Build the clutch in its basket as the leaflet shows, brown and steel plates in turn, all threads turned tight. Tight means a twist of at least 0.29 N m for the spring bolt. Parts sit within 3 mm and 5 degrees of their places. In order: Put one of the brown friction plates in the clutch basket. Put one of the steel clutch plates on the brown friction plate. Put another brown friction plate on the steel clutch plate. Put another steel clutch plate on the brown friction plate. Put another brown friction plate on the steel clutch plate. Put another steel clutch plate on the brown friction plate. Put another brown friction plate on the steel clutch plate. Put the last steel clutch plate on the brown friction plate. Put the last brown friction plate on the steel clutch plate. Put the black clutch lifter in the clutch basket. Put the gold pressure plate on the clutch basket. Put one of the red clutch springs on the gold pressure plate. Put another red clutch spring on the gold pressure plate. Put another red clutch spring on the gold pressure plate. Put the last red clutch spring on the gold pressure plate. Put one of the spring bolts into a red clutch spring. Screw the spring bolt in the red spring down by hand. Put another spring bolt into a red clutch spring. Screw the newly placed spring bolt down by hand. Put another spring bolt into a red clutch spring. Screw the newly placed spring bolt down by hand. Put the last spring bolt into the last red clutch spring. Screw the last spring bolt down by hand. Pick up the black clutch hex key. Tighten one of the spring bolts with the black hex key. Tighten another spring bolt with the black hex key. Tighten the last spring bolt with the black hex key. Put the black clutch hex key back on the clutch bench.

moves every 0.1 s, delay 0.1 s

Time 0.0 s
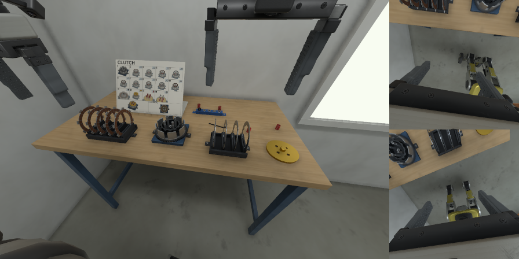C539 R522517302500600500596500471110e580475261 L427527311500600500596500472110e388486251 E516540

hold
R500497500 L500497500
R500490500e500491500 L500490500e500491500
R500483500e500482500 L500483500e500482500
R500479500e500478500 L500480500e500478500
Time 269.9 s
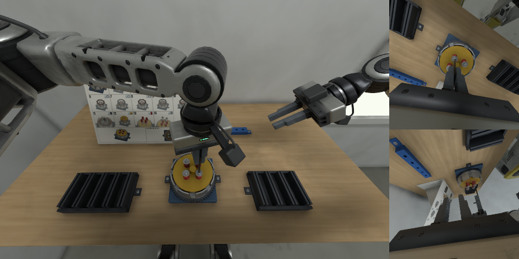C547 R556562320423564500500500400022e629529254 L504572294500600500402500479004e433516307 E500547

hold
L500501500500503500500
hold
L499501500500501500500
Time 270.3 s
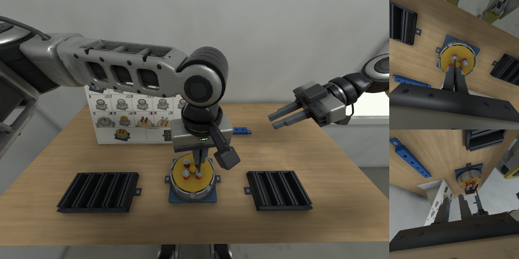C547 R556562320423564500500500400022e629529254 L504572294500600500401500484004e433516307 E500547

L499501499500494500500
L499501499500487501500
L499501500500489501500
L500500500
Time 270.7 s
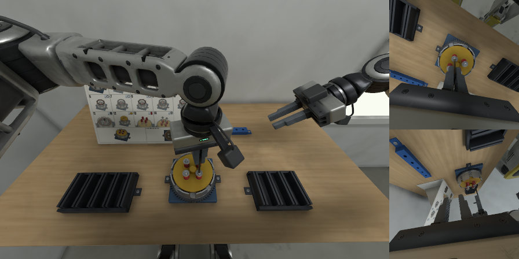C547 R556562320423564500500500400022e629529254 L504572294500600500404500473004e433516307 E500547

L500495500
L498490501
L492490507
L486494514
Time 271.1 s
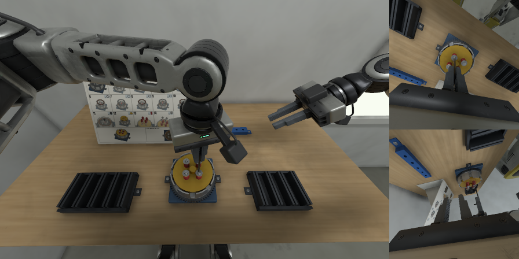C547 R556562320423564500500500400022e628529254 L503569295500600500404500471004e433515307 E500547

L484498516
L485500515500501500500e482500496
L486502514e485500496
L488504512500501500500
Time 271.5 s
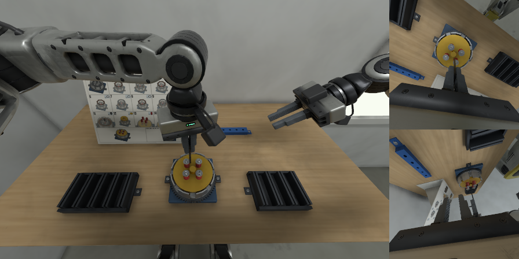C547 R556562320423564500500500400022e629529254 L497569301500600500404500472004e426515306 E500547

L493504507
hold
R500500500
hold
hold
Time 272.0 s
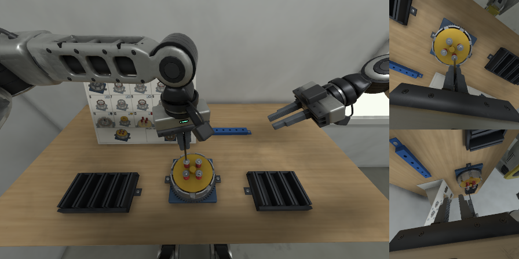C547 R556562320423564500500500400022e629529254 L494570304500600500404500473004e422516305 E500547

L500501500
L500503500
L500506500
L500507500500502500500
L501505500500512500500
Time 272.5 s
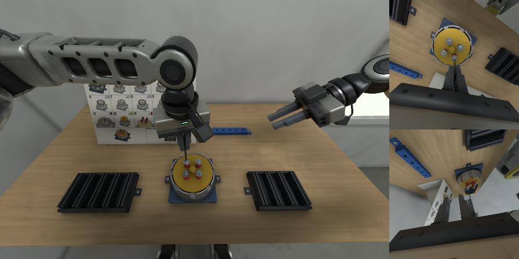C547 R556562320423564500500500400022e629529254 L494571304500600500404500473004e422517305 E500547

L501502500500522500500
L501501500500517500500
L500501500500508500500
hold
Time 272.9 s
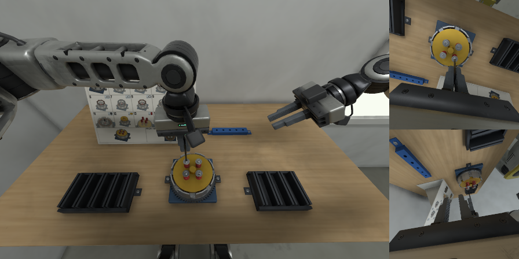C547 R556562320423564500500500400022e629529254 L495572304500600500400500493004e422518305 E500547

hold
L499501499500493500500
L499501499500486500500
L499501500500489501500
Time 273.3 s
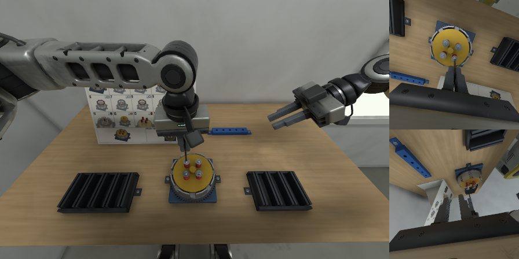C547 R556563320423564500500500400022e628529254 L494572304500600500401501490004e422518305 E500547

L500500500
L500495500
L500490498500499500500
L500490489500497500500e499492499
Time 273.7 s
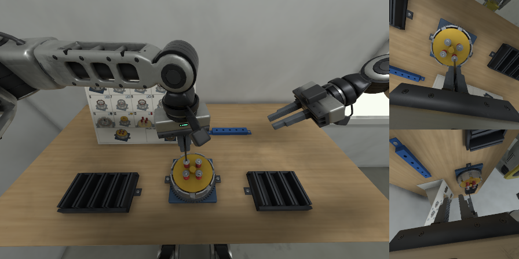C547 R556563320423564500500500400022e628529254 L494571304500600500402500480004e422517305 E500547

L499494480500495500500e500492499
L500499478500493500500e501493499
L500503481500493500500e502497500
L500504489499496500500
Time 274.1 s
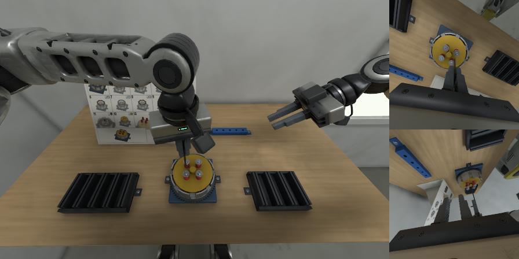C547 R556562320423564500500500400022e629529254 L494569296500600501404500473004e423514305 E500547

L500501496
hold
hold
L500502500
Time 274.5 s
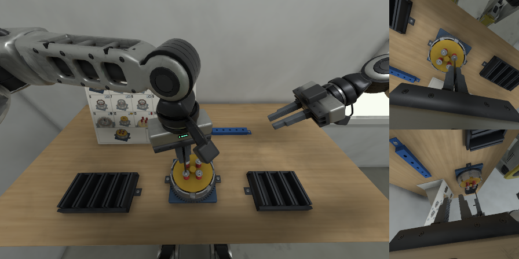C547 R556562320423564500500500400022e629529254 L494570294500600500404500470004e423514305 E500547

L500504500
L500506500
L500507500500502500500
L501505500500513500500
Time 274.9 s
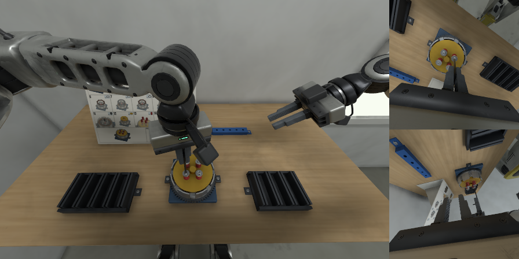C547 R556562320423564500500500400022e629529254 L494572294500600500404500471004e423516305 E500547

L501502500500522500500
L501501500500517500500
hold
hold
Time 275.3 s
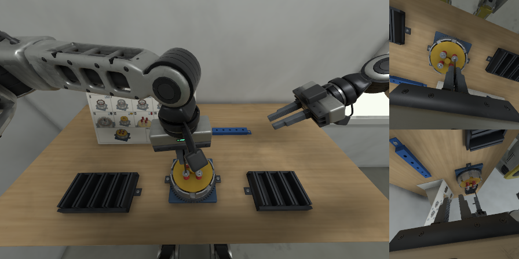C547 R556562320423564500500500400022e629529254 L495572294500600500400500490004e423517305 E500547

L499501500500495500500
L499501500500488500500
L499501500500489500500
L500500500
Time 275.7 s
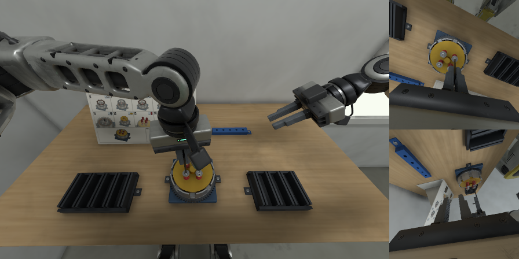C547 R556562320423564500500500400022e629529254 L494572294500600500402501479004e423517305 E500547

L500495500
L501490500500497500500
L504487503499481496500
L508487506498463491500e490493495
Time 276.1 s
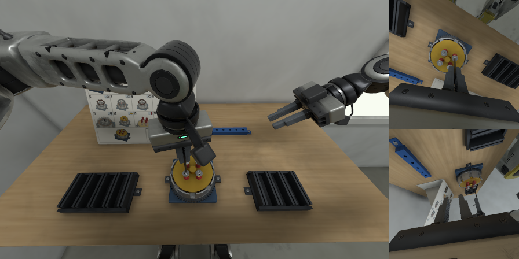C547 R556562320423564500500500400022e629529254 L495569294501600500404501473004e423516305 E500547

L512492509496454489500e489497496
L515498511494453489500e492503498
L516501512492454489500e493505498
L516502513491454489500
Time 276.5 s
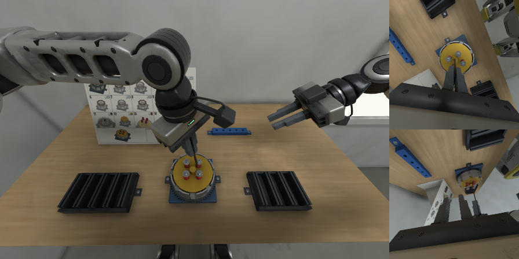C547 R556563320423564500500500400022e629529254 L500567298517599499441510420004e419515304 E500547

L516501513489454489500
L516502512487454489500
L516502513485455489500
L516501513483456489500
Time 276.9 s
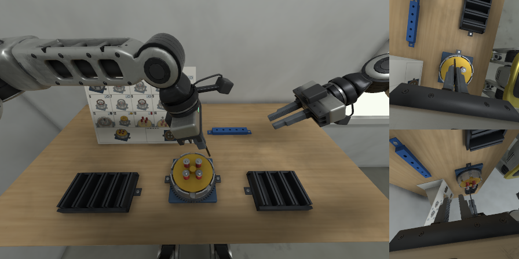C547 R556562320423564500500500400022e629529254 L507567304533594500506497400004e417518303 E500547

L516501512481457489500e496507499
L516501512480457489500e496507499
L516501512478458489500
R498500500 L516501513476459489500
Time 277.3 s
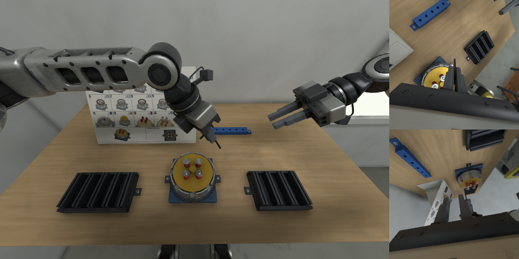C547 R556562320423564500500500400022e628529254 L515568310550587500565462434004e416523303 E500547

R487503500 L516501513474461489500
R473506500 L516501513474463489500
R462508500 L517502513480472492500
R459509500 L516502514487483495500
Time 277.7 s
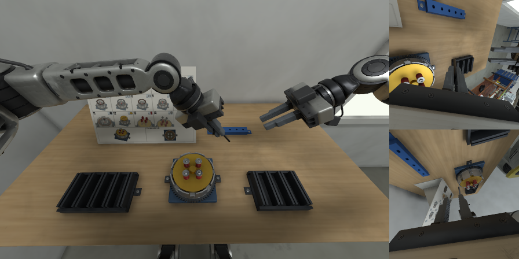C547 R549563320423564500500500400022e628530257 L521568315562579500578439486004e416528303 E500547

R464510500 L510501509493492497500
R471511500
R478512500 L500500500
R482513500
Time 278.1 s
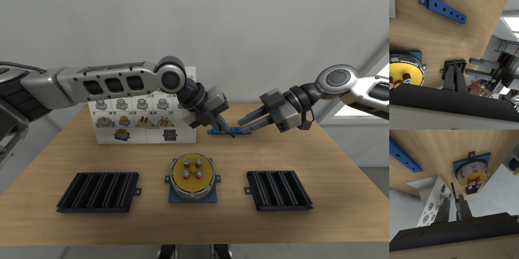C547 R534568320423564500500500400022e624532265 L525568318565576499576435500004e418530304 E500547

R484513500e495500510
R486512500e495501509
R491507500
R497503500500500500478
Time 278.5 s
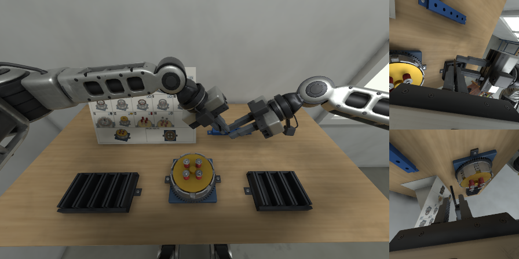C547 R527574320423564500500500400022e622534270 L525569318565576499576435500004e418530304 E500547

hold
hold
hold
hold
